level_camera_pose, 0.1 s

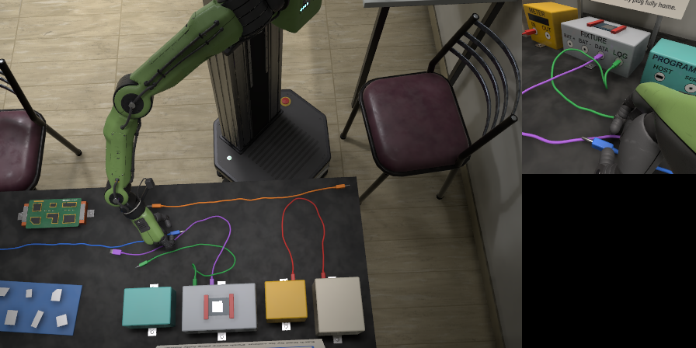R -293 1454 400, 40 90 15, 27 4 -96, 11, tips 17 28 106, 18 65 107, 6 43 74, -10 40 66. Base. Camera 1471, -2 93 37, 100 2 0
R427863350540590515527504404011t500500500i500500500m500500500r500500500 B500500500

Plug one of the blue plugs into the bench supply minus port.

R427866350539591512524502403007t500500501i500501501m500501500r500501501
